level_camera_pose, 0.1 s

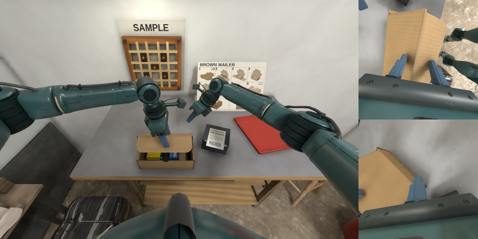R 49 449 495, -51 86 4, 58 30 76, 0. L -47 405 345, 20 98 0, 0 0 -100, 52. Base. Head 0 42. Camera 1425, 0 67 74, 100 0 0
R512612374449586504558530576000 L488601336520598500500500400052 B500500500 E500500

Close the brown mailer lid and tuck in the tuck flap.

R502617373450586504558530576000
